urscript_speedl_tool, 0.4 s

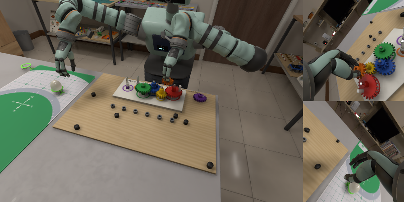R -319 356 556, 0 100 0, -29 0 -96, 28, tips 13 19 105, 20 60 105, 5 60 105. L 77 358 535, 1 100 0, 38 -1 93, 10, tips 13 -28 104, 20 -50 106, 5 -51 105. Base. Camera 482, 2 67 74, 100 -3 0

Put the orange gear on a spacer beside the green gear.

speedl(in_tool([-0.001, 0.000, 0.000, 0.00, 0.00, 0.00]), a=5) # right
rq_move(164) # right
set_thumb([0.000, 0.000, 0.000]) # right
set_index([0.000, 0.000, 0.000]) # right
set_middle([0.000, 0.000, 0.000]) # right
speedl(in_tool([0.234, 0.020, -0.004, -0.01, 0.00, 0.09]), a=5) # left
rq_move(255) # left
set_thumb([0.000, 0.000, 0.000]) # left
set_index([0.000, 0.000, 0.000]) # left
set_middle([0.000, 0.000, 0.000]) # left
set_base([0.000, 0.000, 0.000])
